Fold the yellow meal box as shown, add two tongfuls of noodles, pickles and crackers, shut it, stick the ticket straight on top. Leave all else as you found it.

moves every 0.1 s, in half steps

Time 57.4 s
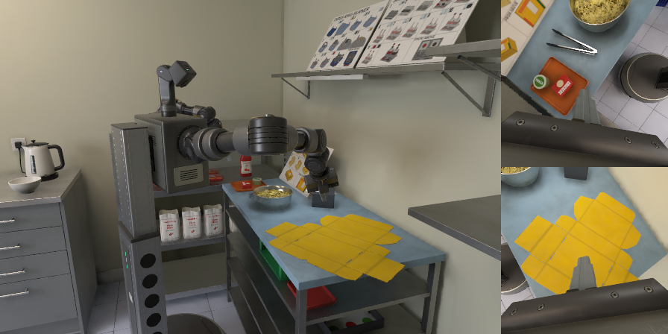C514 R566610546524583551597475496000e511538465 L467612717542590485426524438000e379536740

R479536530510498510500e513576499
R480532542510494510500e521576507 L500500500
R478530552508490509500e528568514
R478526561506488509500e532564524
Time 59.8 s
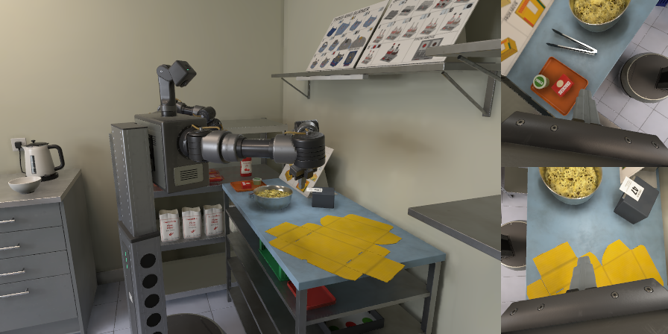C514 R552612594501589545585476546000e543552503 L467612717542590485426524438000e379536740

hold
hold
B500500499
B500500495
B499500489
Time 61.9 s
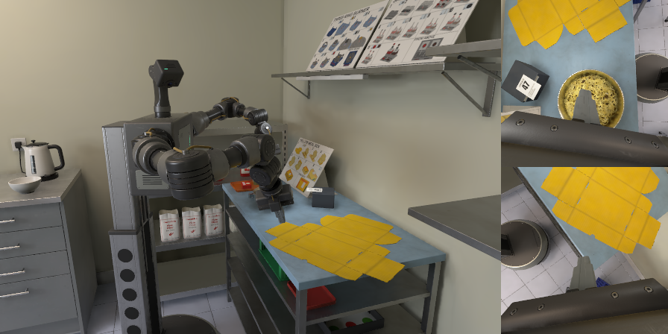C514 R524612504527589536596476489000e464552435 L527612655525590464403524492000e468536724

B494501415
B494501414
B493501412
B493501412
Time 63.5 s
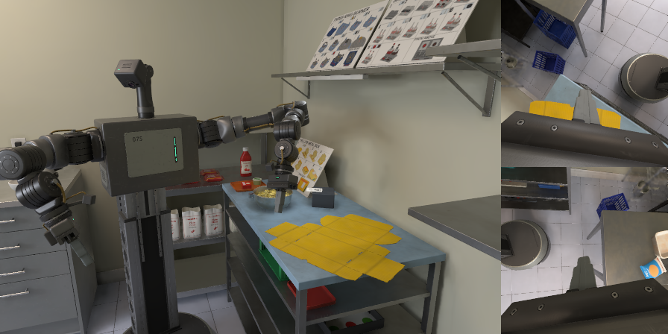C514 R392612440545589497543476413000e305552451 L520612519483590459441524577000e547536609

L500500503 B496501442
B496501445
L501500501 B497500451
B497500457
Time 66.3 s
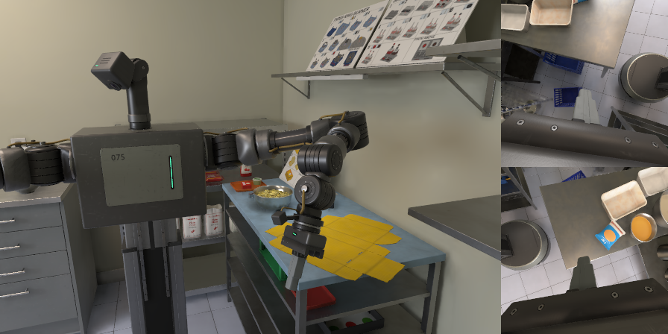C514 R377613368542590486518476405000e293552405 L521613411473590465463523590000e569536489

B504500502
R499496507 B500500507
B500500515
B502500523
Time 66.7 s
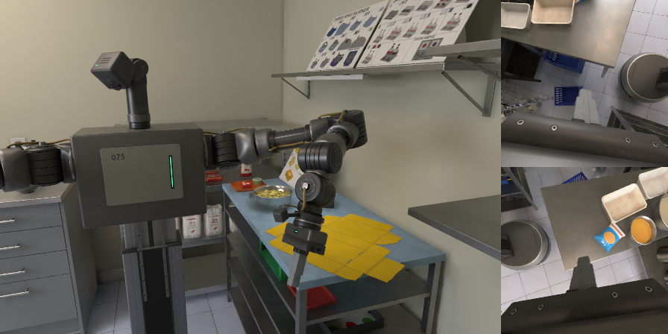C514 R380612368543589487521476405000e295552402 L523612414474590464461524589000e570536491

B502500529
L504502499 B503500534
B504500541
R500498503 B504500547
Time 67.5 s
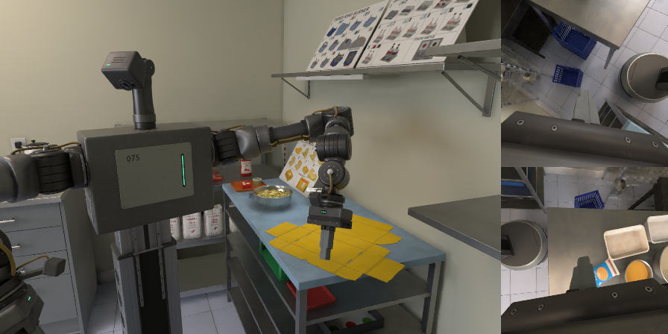C514 R423612360545590499546476415000e329552372 L547612445485590459438524575000e571536530

B506501571
L500500503 B506501576
R501498501 B506501578
B507501581
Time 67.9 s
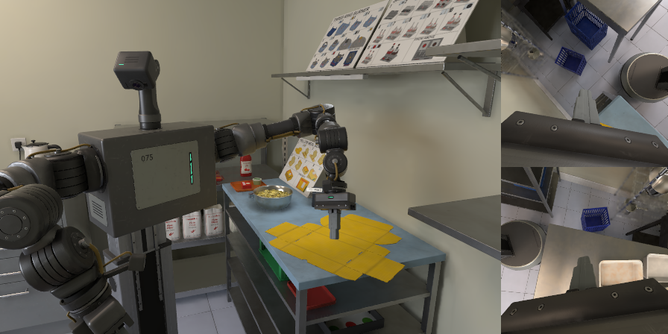C514 R458612364544590509564476427000e362552354 L559612475494590456423524559000e564536561

R500500500500498500500 B508501585
B508501584
R500500500 B507501587
B507501588
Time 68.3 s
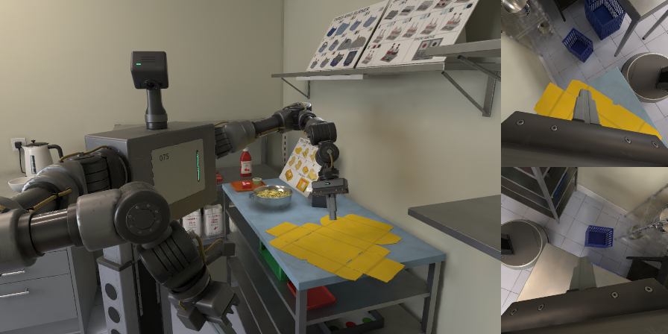C514 R495612377540590520581476446000e404552344 L565612510505590456410524538000e548536595

B507501588
B508501587
L500500500500498500500 B507501587
L500500500 B507501583
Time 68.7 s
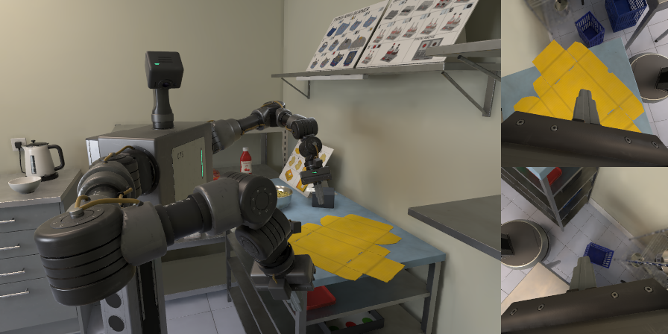C514 R527612400533590529592476468000e448552344 L562612546517590459404524513000e524536623

B507501582
B507501578
B506501576
B506501572
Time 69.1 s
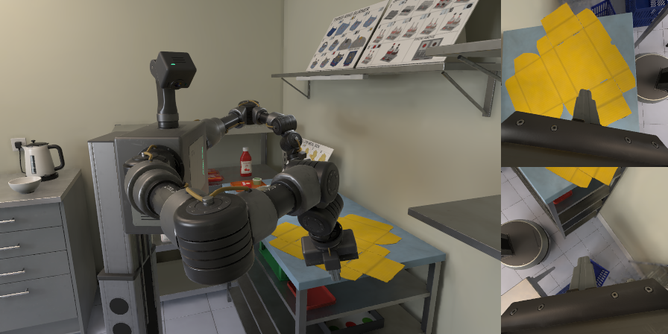C514 R548612423527590535596476488000e487552355 L553612573525590463403524493000e496536643

B506501567
B505501561
B504501558
B504501552
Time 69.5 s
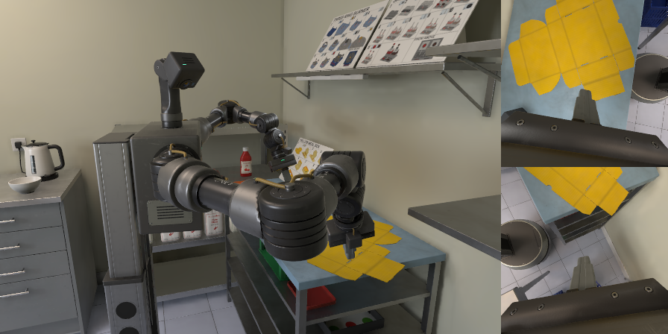C514 R564612450519590540597476507000e516552369 L538612598532590469407524474000e471536654

L500498497 B504501547
R499500499 L501500499 B503501540
B503501533
L500500497500502500500 B502501527
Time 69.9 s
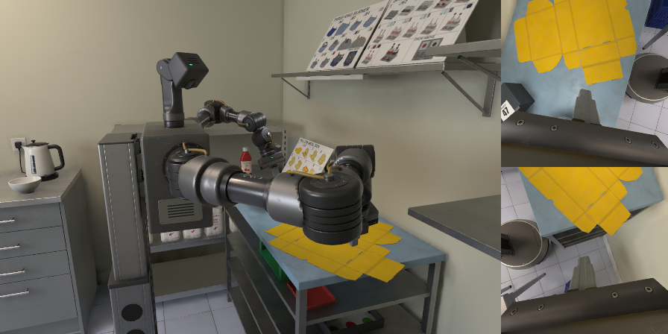C514 R570612465515590542596476517000e533552381 L529612609535590472410524464000e453536659

B501501520
R500500497500502500500 B501501514
R499498496
L501500499
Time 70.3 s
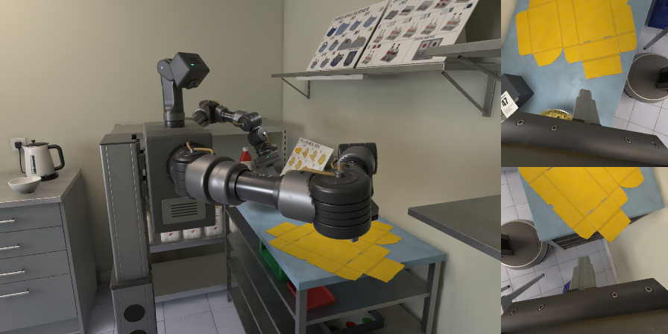C514 R572612470513590542595476521000e538552386 L525612613536590473411524461000e447536660

hold
hold
hold
hold
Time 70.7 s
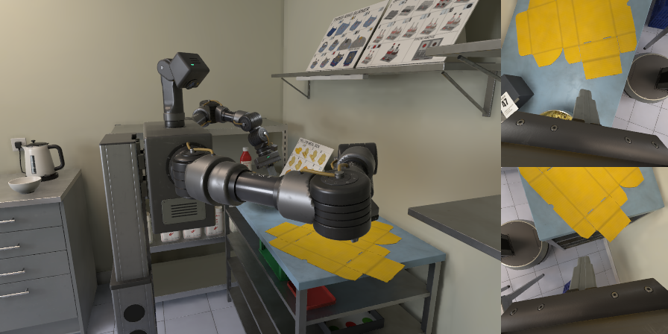C514 R572612470513590542595476521000e538552385 L526612613536590473411524461000e448536660

R535522536496492493500 L521534490513486502500 B500500500
R570544568490484487500 L545566481523472503500
R593560588487480484500 L561588474530466504500
R597562590489480483500 L565590475530464504500
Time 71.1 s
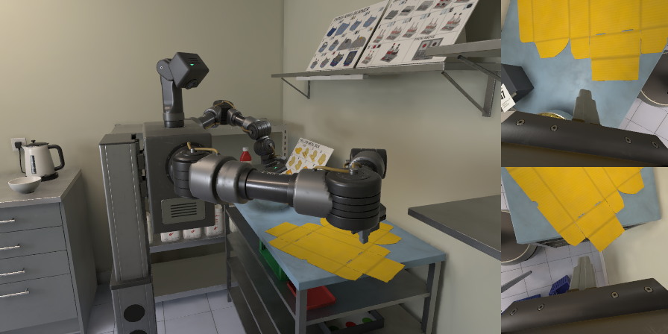C514 R586620483516591538590470532000e547555399 L534625609536593494418529450000e464537654

R590560588489480483500 L558586474531464503500e651514411
R586556587490480482500 L553582474531464503500
R587554588489480480500 L554582472531466503500
R590556588489480480500 L553580474530468502500
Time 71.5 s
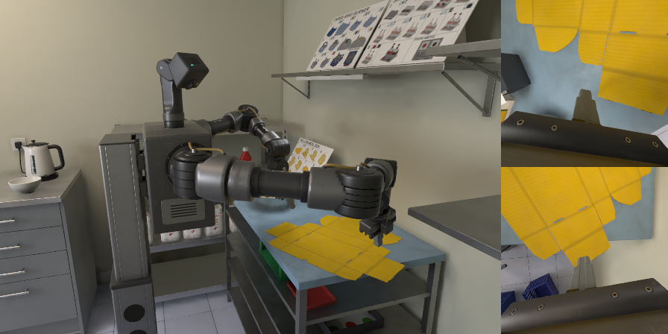C514 R603632501522591534580463547000e557560422 L545642604532592522431538439000e493542634

R593558588487480482500 L535554485520478500500
R590560588489480483500e510518644 L514522494
R580552584489482483500e500508654
R573546580490484482500e487508661
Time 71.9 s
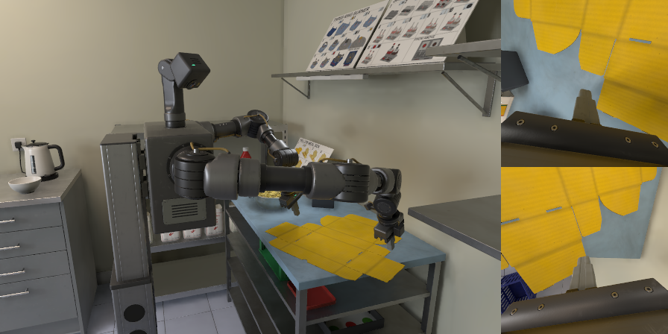C514 R621644518527591530569460560000e560563452 L549647602530591530436542436000e503547623

R558530558493488484500e481510626 L497498500
R531516529
R513502504500498497500
hold
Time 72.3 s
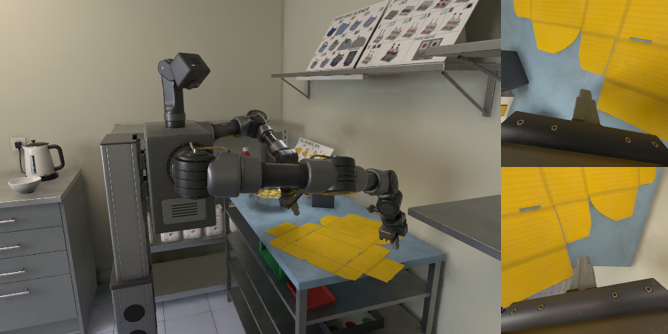C514 R627647523530591530565458564000e557564468 L549647602530591530436542436000e503547623

R499498499
hold
hold
R500502503 L500502503
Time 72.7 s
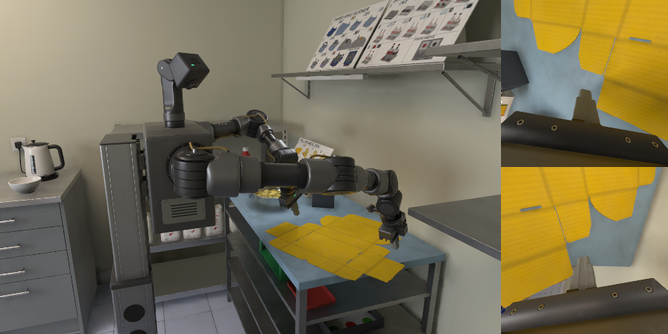C514 R627647523530591530564458564000e557564468 L549647602530591530436542436000e503547623

hold
R499500501
hold
hold
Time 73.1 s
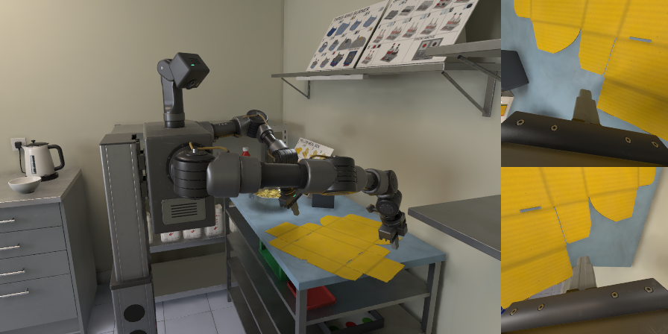C514 R627647523530591530564458564000e557564468 L548647603530591530436542436000e503547624

hold
R499530496 L499530499
R497558494 L497558494
R497560497 L497560497
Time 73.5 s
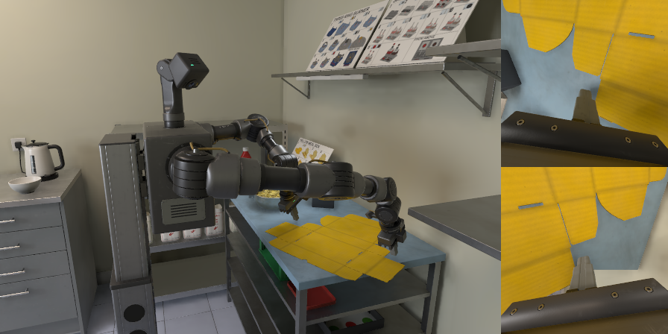C514 R626654523530591530565458564000e556568469 L548654602530591530436542436000e503552623

R503534500 L501536499
R500514500 L500514500
hold
hold
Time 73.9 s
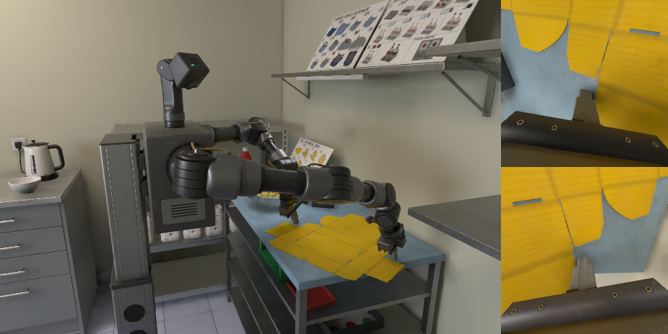C514 R626657523530591530564458564000e555572471 L548657602530590530436543436000e504555622

hold
hold
R503502500
R503504500e499496504
L500502500
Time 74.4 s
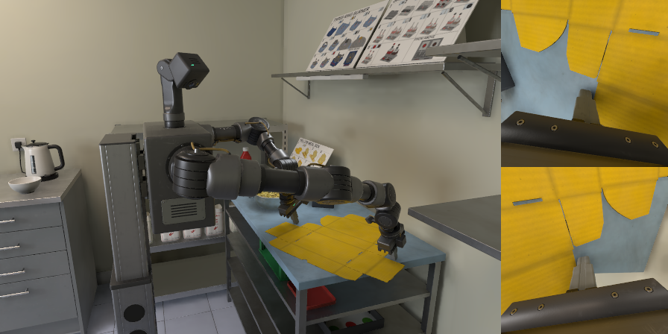C514 R626657523530591530565458564000e555571471 L548657602530590530436543436000e504555622

hold
hold
R496504493 L496502493
R489502486 L490502487
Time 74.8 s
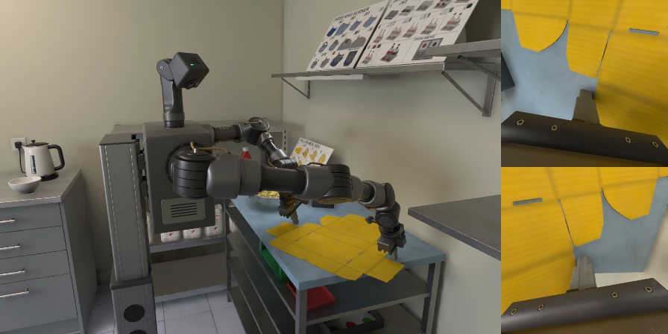C514 R626657523530591530564458564000e556571470 L548657602531590530436543436000e504555622

R478502477500504500500 L487502487499504501500
R468502473500508500500 L485502490499506501500
R461504469499510501500 L484502493499508501500
R455502469499510501500 L484502496500510500500
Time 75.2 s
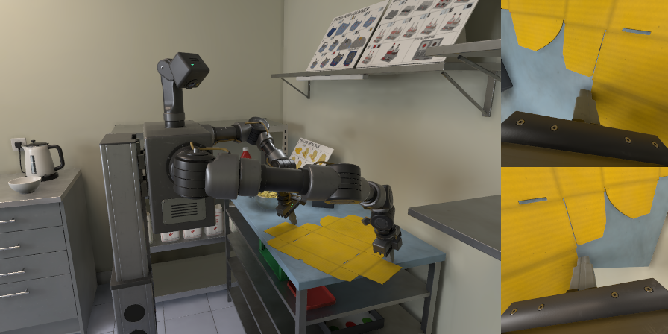C514 R621657518532590529567457561000e559567459 L545657600531591528433542439000e503555623

R449502466499512501500 L487502498500512500500
R445502461500514500500 L484502498500514503500
R440502459500514500500 L483504497500514503500e484514521
R434502456499514501500 L482502496500516500500e480516525
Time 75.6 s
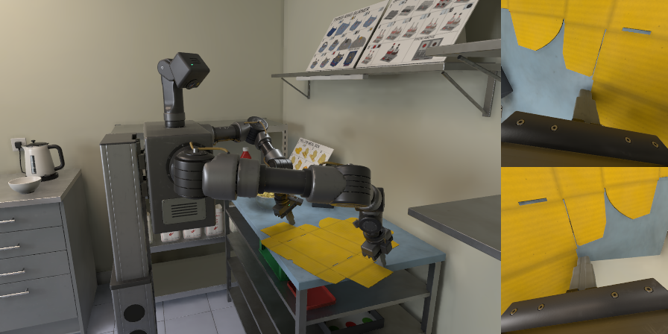C514 R610657511535590525572457554000e560565445 L543657599534591526428542445000e501555626

R431504456500516503500 L483502494500516500500e484512521
R430504457500516503500 L483502494500518500500
R428510456499516501500 L485502490500518503500
R431512456499516501500 L483502489500516503500
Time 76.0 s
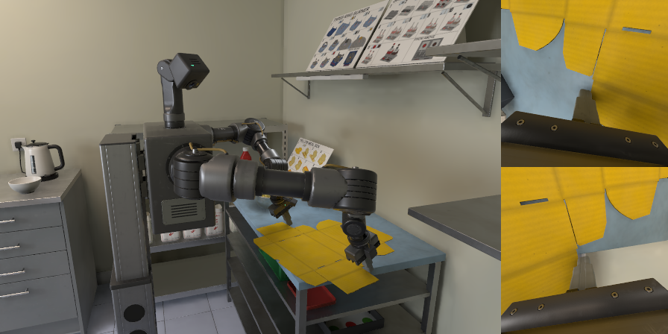C514 R596657502537590522578457546000e559564434 L540657598537590522422543455000e498557630

R431512458499518501500 L483502489499516501500
R431508461499516501500 L483502489500516500500
R434502464499516501500 L485502487500516500500
R437500467499514501500 L486502489499514501500
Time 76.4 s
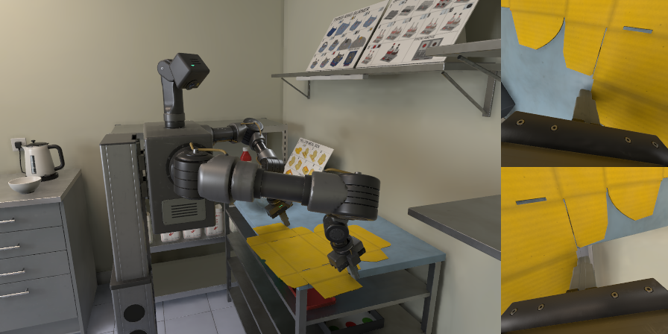C514 R582659494539590517583457536000e558565428 L537657596539590518417543464000e497557632

R445500470500514500500 L489502489499514501500
R449500474500512500500 L490502490499512501500
R455500477500510500500 L490502490500510500500
R462500481499508501500e503492506 L492502491500508500500
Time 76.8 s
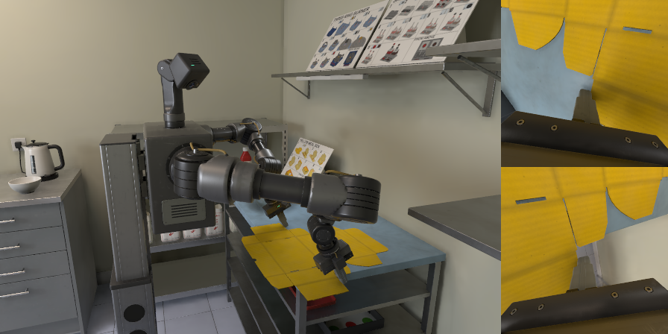C514 R572658489541590514586457529000e557566426 L535657594540590514414543471000e495557634

R477500489e503492506 L493502493
R492500497500502500500 L497502497499502501500
hold
hold
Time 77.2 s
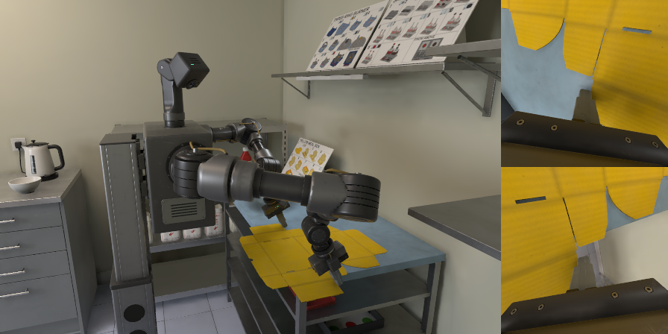C514 R569658487541590513586457527000e558565427 L535657593540591513414542473000e495557634

hold
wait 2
R501500499
hold
hold
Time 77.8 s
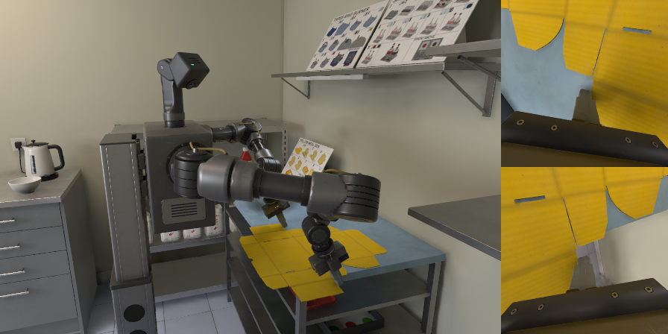C514 R569659487541591513586458527000e558565426 L535657593540591513414542473000e495557634

hold
R501486496513492524500 L503498497479506510500
R503472492526484550500 L507490493457512519500
R506460492536478563500 L511482489445514524500
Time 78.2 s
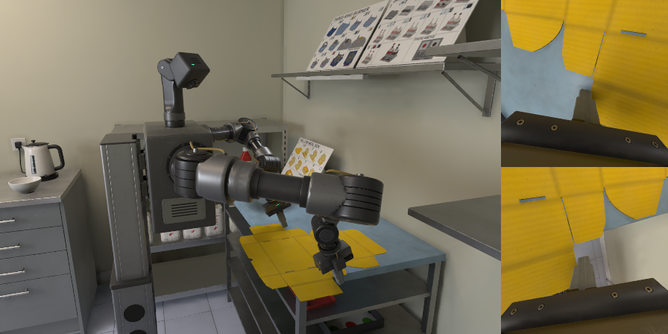C514 R569656486525594521591469528000e555563416 L535657593534594499410532471000e488557640

R499460496538476561500 L516478490443516522500
R469468508536474546500 L516482493443518517500
R435478522532474527500 L514488497442522512500
R398490536527474510500 L511494500442524507500
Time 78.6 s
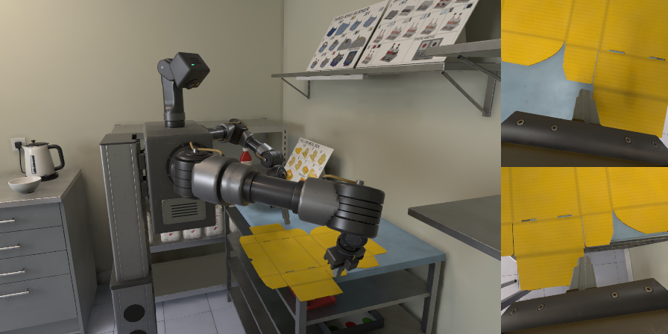C514 R563650487489589545591491540000e550563404 L537654591519589459404509475000e479560648

R374496543525476497500 L508498503441526502500
R362500546526476492500e485532479 L507502504442526501500
R364500547524478490500 L507504504446524500500
R364502547524476490500 L504502501466516500500
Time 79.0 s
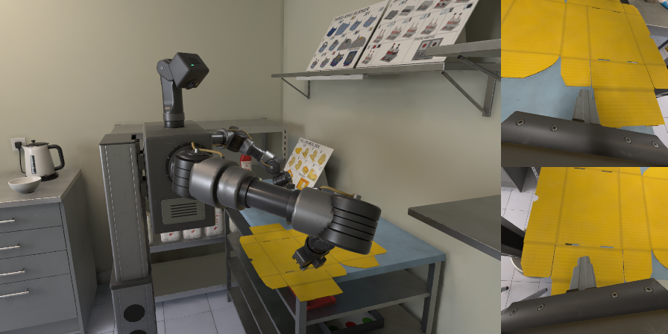C514 R537650497484581557583479553000e547569400 L539654591507566426400500491000e478570647

R367506547523476492500 L503500500486506500500
R370516547521476490500
R378528547520478489500
R421538533514486492500
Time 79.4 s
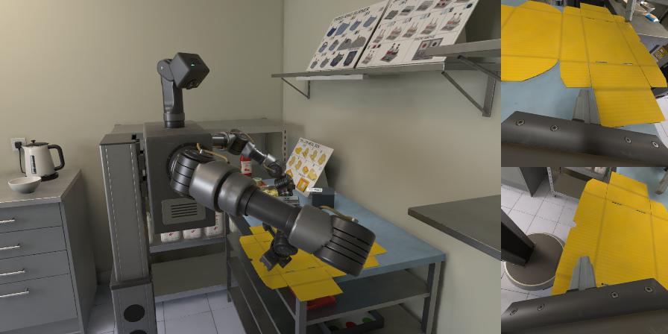C514 R511653507480573565571465561000e546584404 L539654591505562421400500494000e479572646

R465542518506492494500 L500502500
R493542504e491526508
R500536500 L501500496
R499522499 L503500483
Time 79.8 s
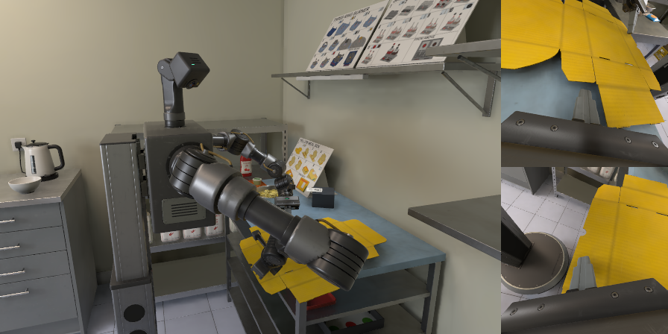C514 R506660509479572566568462563000e544592407 L539654591505562421400500493000e480571646

L506500466
L507500459
R501498499 L509500460
R503484500 L504500476
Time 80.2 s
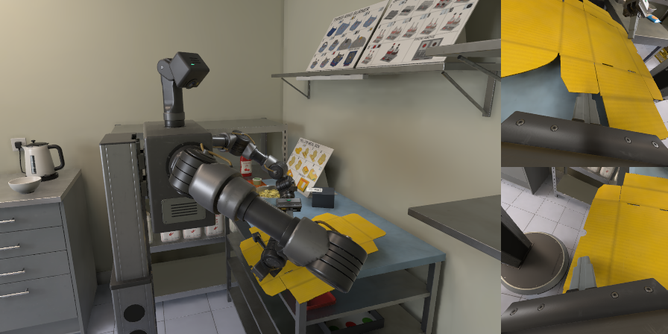C514 R506662509479572566568462563000e543592407 L541654584505562421400500494000e481573644

R504468501499498499500
R513454507496492487500 L499500499
R525450514489484474500
R545462526482472462500
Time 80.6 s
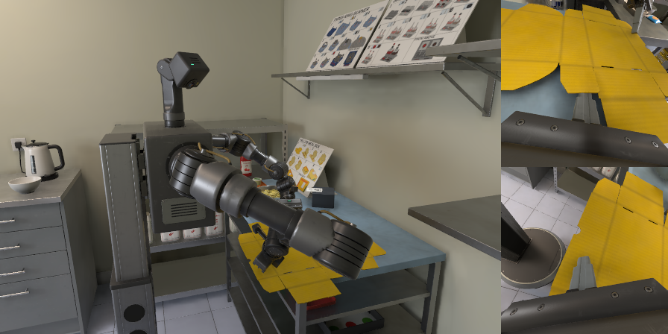C514 R509654510482576563561459568000e548585411 L541654582505562421400500493000e482573644

R565478534476462456500
R577492542473456453500e553410636
R579498543471456453500
R579500543472456452500
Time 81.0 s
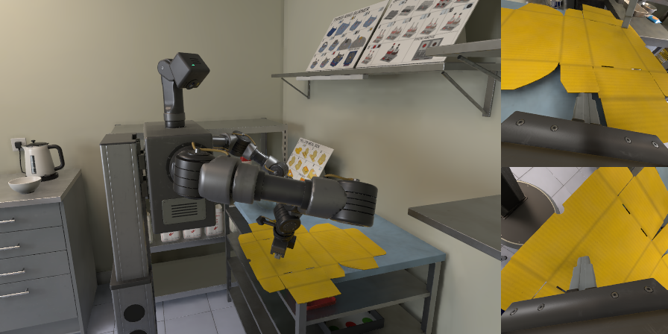C514 R521651516491588547530457585000e559568436 L541654583505562421400500494000e482573644

R577502542472458455500
R568518534478466463500
R552532527485476476500
R528534514493488487500
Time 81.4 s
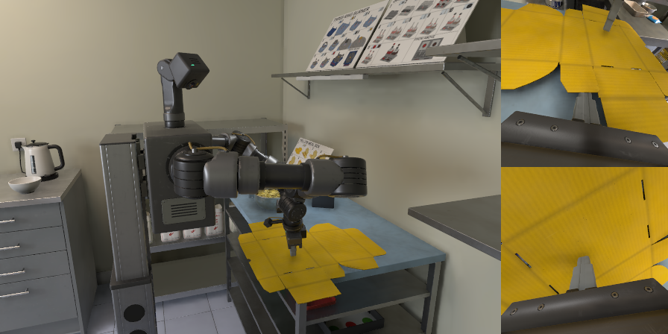C514 R537654525507595530493470595000e559562455 L541654583505562421400500494000e482573644

R510526504
R501522499
R499522499 L500496497
R500522497 L506480483501496501500
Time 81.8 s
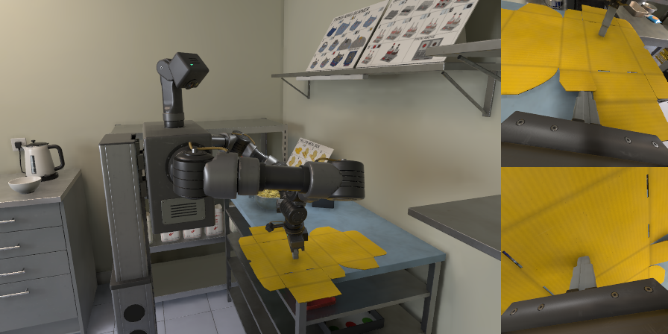C514 R538657526509595530491471595000e559564456 L541654582505562421400500493000e482573644

L514462466503490500500
L520454452503486500500
L522460445504484501500e504482501
L523476438504484501500
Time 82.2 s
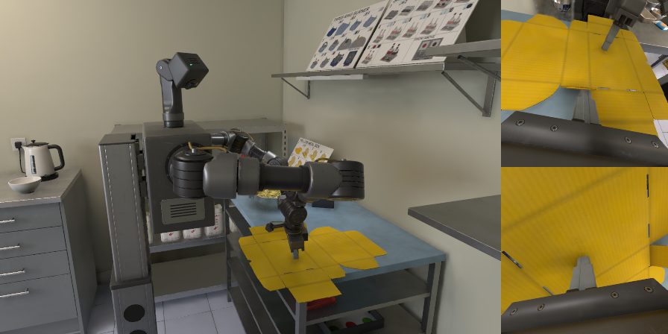C514 R538657526509595530491471595000e559564456 L544646574512564424401500485000e481570645

L523494435504484501500
L522514437504484501500
L522530442504484501500
L517548452503486500500
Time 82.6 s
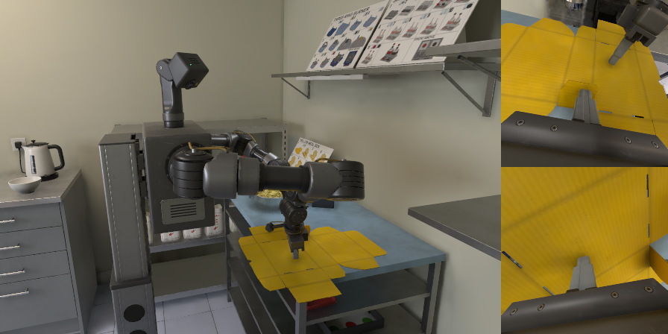C514 R538657526509595530491470595000e559564456 L547647561519566428403500474000e485573641

L516554462503490500500
L510538479
L504510499
L491466531
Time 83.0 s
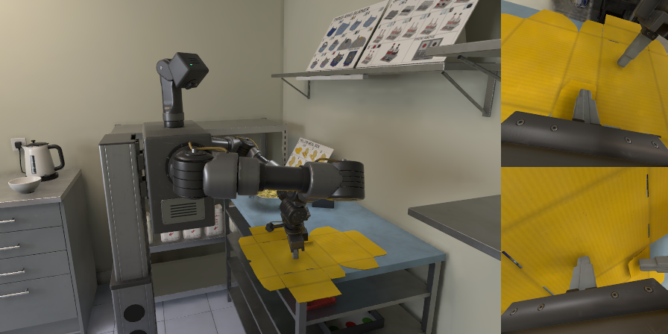C514 R538657526509595530491470595000e559564456 L549654556522567429405500470000e488578638

L478432558497498500500
L465410582492490497500
R499522499497500500500 L457418585487484496500
L470448558489488497500
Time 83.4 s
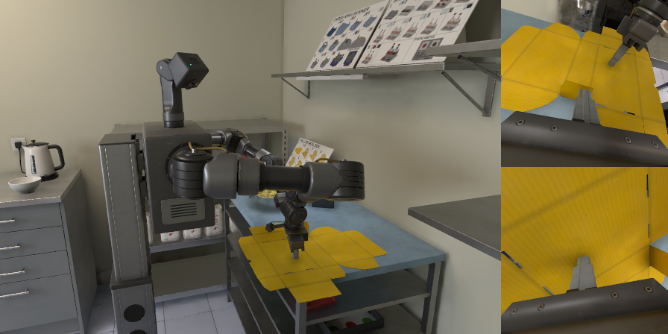C514 R538657526509595530491470595000e559564456 L544641568527565428406500465000e473570650

L489480523
L503498500
hold
hold
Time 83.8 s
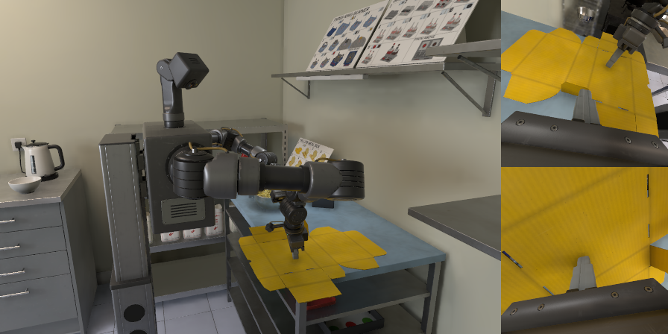C514 R538657526509595530491471595000e559564456 L541636573530562427408500462000e469569653

hold
hold
L506502500
hold
